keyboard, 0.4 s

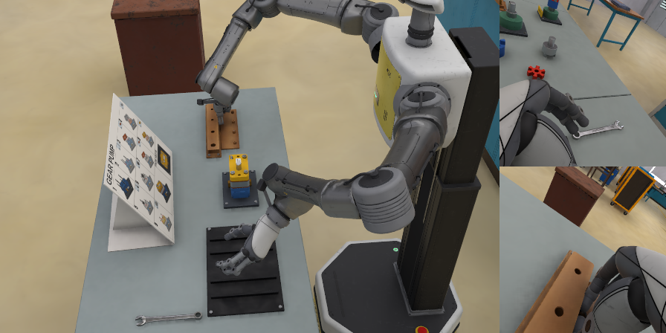R -148 1269 1698, -6 100 5, -7 -5 100, 0, tips 18 39 122, 19 63 124, 7 47 72, -11 44 64. L -97 1121 950, -78 59 23, 13 -21 97, 68, tips 12 -9 134, 26 -93 135, 7 -93 135, -11 -44 71. Base. Camera 1279, -2 66 75, 100 3 0

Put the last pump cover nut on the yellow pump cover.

R> r3
